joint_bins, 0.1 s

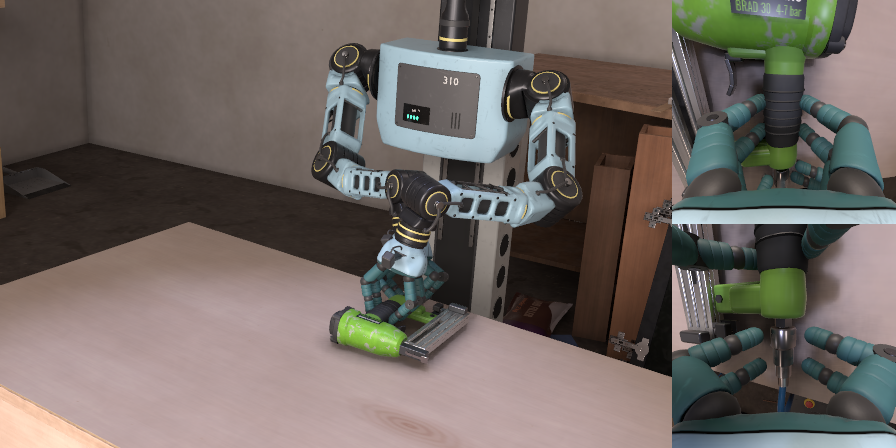R joints 44 -13 -57 69 22 -80 150, 504 158 582, 32 25 -91, 3 -97 -26, 35, tips 19 -26 110, 19 26 111, -19 26 111, -19 -26 111. L joints 53 25 -45 73 54 -87 123, 600 158 605, 18 -20 -96, 3 -98 21, 29, tips 19 22 130, 19 -24 131, -19 -26 131, -19 22 131. Torso joints 427. Camera 2016 885 1324, -81 -48 -33, -52 85 4

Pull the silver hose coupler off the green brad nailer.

128 128 128 128 128 128 128 81 128 128 128 128 128 128 128 128 128 128 128 128 128 128 128 128 128 128 128 34 128 128 128 128 128 128 128 128 128 128 128 128 128
